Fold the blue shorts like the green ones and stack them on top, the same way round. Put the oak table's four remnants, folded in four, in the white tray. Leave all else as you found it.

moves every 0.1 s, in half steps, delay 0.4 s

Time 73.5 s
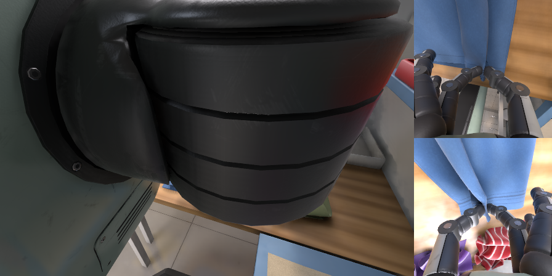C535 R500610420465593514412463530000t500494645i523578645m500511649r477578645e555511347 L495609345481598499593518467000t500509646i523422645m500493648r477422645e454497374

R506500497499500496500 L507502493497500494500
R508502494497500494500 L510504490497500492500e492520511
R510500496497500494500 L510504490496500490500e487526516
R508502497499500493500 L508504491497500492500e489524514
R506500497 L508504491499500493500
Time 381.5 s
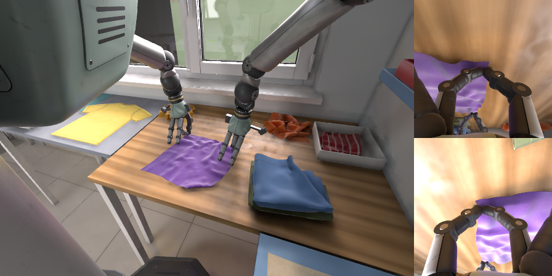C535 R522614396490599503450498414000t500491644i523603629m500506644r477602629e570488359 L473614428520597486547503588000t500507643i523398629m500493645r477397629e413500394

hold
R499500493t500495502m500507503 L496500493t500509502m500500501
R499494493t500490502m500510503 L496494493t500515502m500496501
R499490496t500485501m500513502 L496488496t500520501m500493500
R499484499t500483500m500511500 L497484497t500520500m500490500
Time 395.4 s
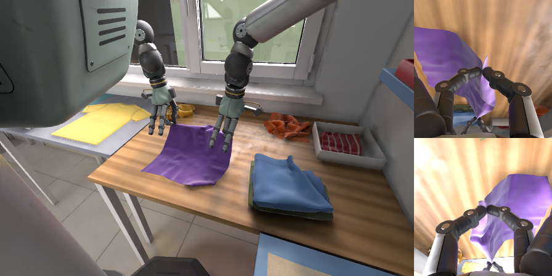C535 R514590388491599505454500411000t500497641i523603629m500513644r477602629e575479353 L461589413516598493543499590000t500508643i523398629m500490644r477397629e387481405

R477434483496494501500 L474434477501496504500
R479434484496494501500 L476434479500496503500
R480434486493496501500 L476436479500498503500
R480432486493496501500 L477434480500498503500e480454494
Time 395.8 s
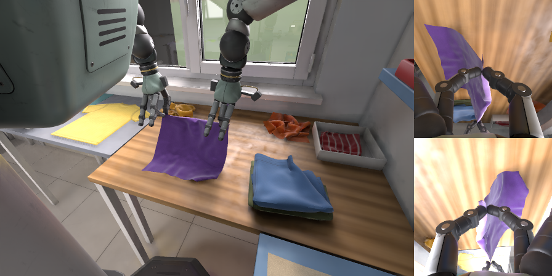C535 R510577386489599502458497409000t500497641i523603629m500513644r477602629e576473353 L455577409513599495540499591000t500508643i523398629m500490644r477397629e381473405

R482434487493496501500 L480434480e479454493
R483434486493496504500 L480434480e484456490
R483436486493496504500e496466499 L482436482500498503500e483462492
R486448489493498501500e492462503 L486446486e489470494
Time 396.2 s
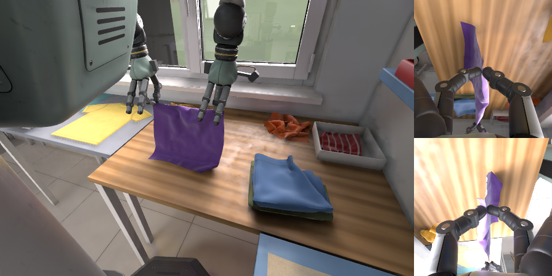C535 R506562383488599498461493408000t500497641i523603629m500513644r477602629e576467353 L451562405511599496538499592000t500508643i523398629m500490644r477397629e375464405

R490462493e489462506 L490462490
R494480494497498500500 L493482493
L497492497
hold
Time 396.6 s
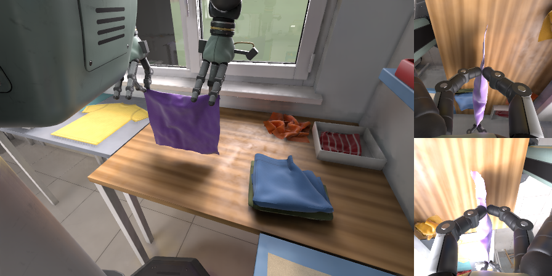C535 R502548380486599493465488407000t500497641i523603629m500513644r477602629e575460352 L447548401510599497537500593000t500508643i523398629m500490644r477397629e370454403

hold
hold
hold
R496498499
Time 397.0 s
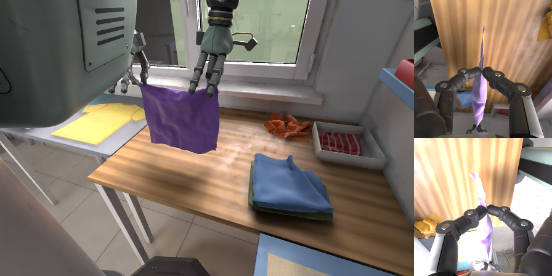C535 R502545379486599491465486407000t500497641i523603629m500513644r477602629e574455352 L446545401510599496537500593000t500508643i523398629m500490644r477397629e369451402

hold
hold
hold
hold
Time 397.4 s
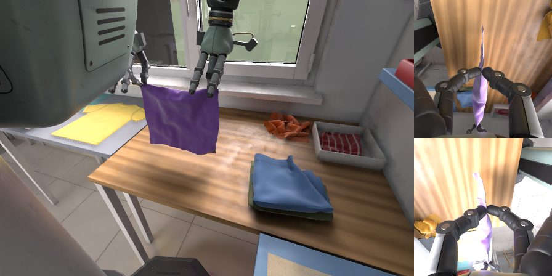C535 R502545379486599491465486407000t500497641i523603629m500513644r477602629e574455352 L446545401510599496537500593000t500508643i523398629m500490644r477397629e369451402

hold
hold
hold
hold
